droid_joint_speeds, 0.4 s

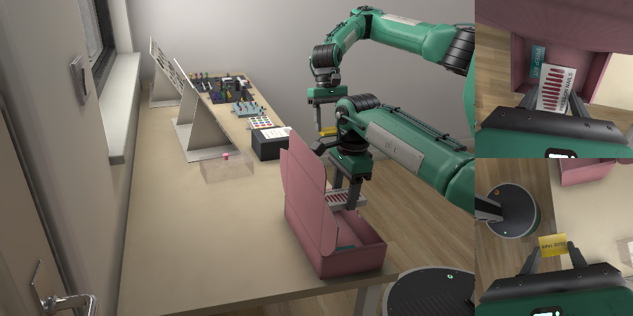R joints 110 75 -114 125 103 -71 -45, 450 -313 161, 1 29 -96, 100 1 1, 55. L joints 80 19 -82 98 79 -96 79, 554 1 130, 3 1 -100, 1 -100 -1, 59. Torso joints 591. Base. Camera 935 637 625, -18 -86 -48, -98 22 -3

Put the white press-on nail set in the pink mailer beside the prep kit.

[-0.09, -0.16, 0.01, -0.16, 0.01, 0.08, -0.03, 0.52, -0.06, -0.04, -0.04, -0.15, -0.07, 0.07, -0.13, 0.48, 0.000, 0.000, 0.000, 0.000]
